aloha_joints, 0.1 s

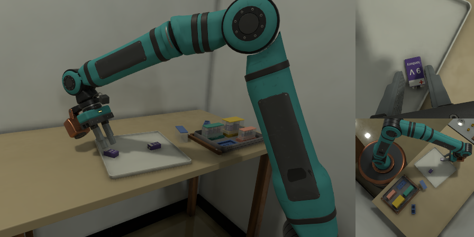R joints -47 19 95 1 95 2, 503 476 49, -34 -35 -87, -71 71 0, 30. Camera -243 541 367, 88 -37 -29, -37 -93 6
[-0.818, 0.330, 1.657, 0.015, 1.660, 0.029, 0.27]

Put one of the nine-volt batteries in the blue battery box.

[-0.817, 0.330, 1.663, 0.014, 1.654, 0.028, 0.27]
